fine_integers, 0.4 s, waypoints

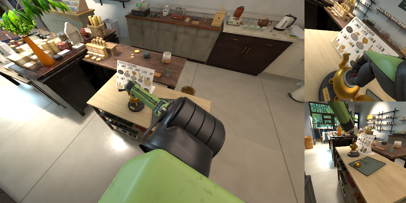R 541 -472 179, 1 0 -100, 57 -82 1, 13, tips 16 30 124, 24 57 126, 7 60 125, -10 42 60. Base. Head -58 54. Camera 89 -62 866, 31 -50 -81, -85 -53 0
54068,-47228,17943,29921,9441,202,1290,1552,3030,12447,2371,5684,12553,662,5956,12539,-994,4219,5955,0,0,0,-10117,9416

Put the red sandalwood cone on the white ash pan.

54046,-47246,17008,30004,9466,168,0,1549,3517,12329,2328,5487,12495,647,5639,12423,-992,4217,5964,-4,0,1,-10090,9416
